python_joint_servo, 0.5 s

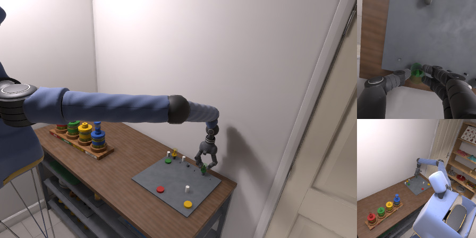R joints 96 58 -122 63 -67 15 7, 795 -755 83, 0 2 -100, 1 100 2, 26, tips 0 -25 176, 15 23 178, -15 23 178. Torso joints 801. Base. Camera -346 -1066 951, 82 38 -44, 46 -88 10
arm.servo_j([1.669, 1.020, -2.126, 1.096, -1.165, 0.268, 0.120])
arm.gripper.move(0.026)
arm.move_thumb(0.000, -0.025, 0.176)
arm.move_index(0.015, 0.023, 0.178)
arm.move_middle(-0.015, 0.023, 0.178)
torso.move(0.801)
base.move(0.000, 0.000, 0.000)

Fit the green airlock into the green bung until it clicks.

arm.servo_j([1.754, 1.057, -2.084, 1.230, -1.265, 0.219, 0.196])
arm.gripper.move(0.011)
arm.move_thumb(0.000, 0.004, 0.163)
arm.move_index(0.015, -0.001, 0.169)
arm.move_middle(-0.015, 0.001, 0.169)
